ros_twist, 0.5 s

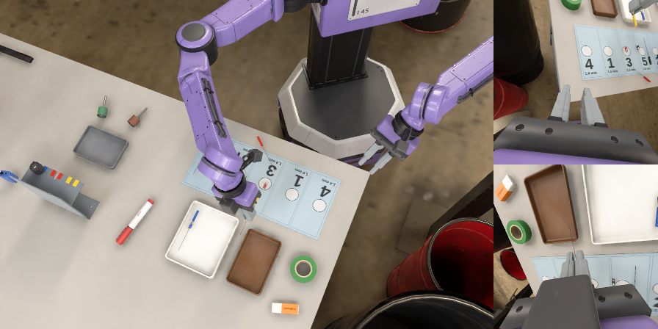R 589 -475 63, 27 15 -95, -57 -77 -29, 6. L 539 -163 75, 22 -56 -80, -80 -57 18, 22. Camera 914 -465 1152, -38 1 -92, 21 98 -7

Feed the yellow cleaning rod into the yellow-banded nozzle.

right_twist: {linear: {x: 0.005, y: -0.202, z: -0.025}, angular: {x: -0.34, y: 0.23, z: 0.01}}
right_gripper: {position: 0.000}
left_twist: {linear: {x: -0.009, y: 0.046, z: -0.019}, angular: {x: 0.09, y: -0.21, z: -0.17}}
left_gripper: {position: 0.022}
